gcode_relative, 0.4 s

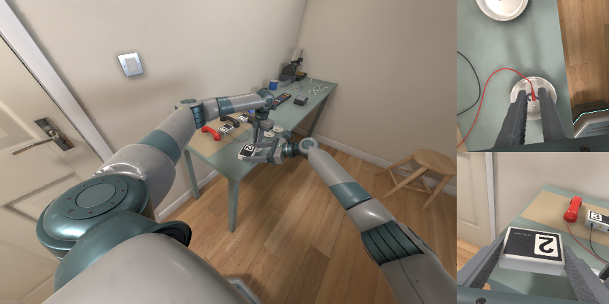R 584 342 870, -25 87 -43, 96 29 2, 89. L 723 383 818, -1 0 -100, -4 -100 0, 19. Camera 119 58 1367, 55 49 -68, 67 -75 0

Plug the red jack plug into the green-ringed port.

T1 G91 G1 X0.0 Y0.0 Z0.0 A0.0 B0.0 C0.0 S79.3
T2 G91 G1 X0.2 Y0.4 Z-13.7
